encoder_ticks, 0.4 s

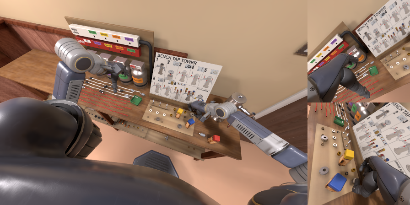R joints 53 62 -106 91 66 -39 -7, 484 -120 875, 0 0 -100, 64 76 0, 14, tips 18 26 107, 18 67 108, 6 44 74, -10 40 66, -21 39 59. L joints 74 58 -50 130 60 -108 27, 382 295 1130, 0 0 -100, -100 0 0, 96, tips 15 12 123, 21 -106 124, 4 -106 125, -13 -107 122, -28 -104 102. Torso joints 660. Base. Camera 99 24 1507, 50 18 -85, 33 -94 0
2655,2759,838,3080,2798,1603,1964,14,18,26,107,18,67,108,6,44,74,-10,40,66,-21,39,59,2893,2705,1478,3523,2730,820,2350,96,15,12,123,21,-106,124,4,-106,125,-13,-107,122,-28,-104,102,660,0,0,2048

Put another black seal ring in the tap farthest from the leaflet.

2605,2683,808,2992,2736,1668,1970,14,18,27,107,18,67,108,7,44,74,-10,40,66,-21,39,58,2894,2704,1478,3524,2730,820,2350,96,15,12,123,21,-106,124,4,-106,125,-13,-107,122,-28,-104,102,661,0,0,2048
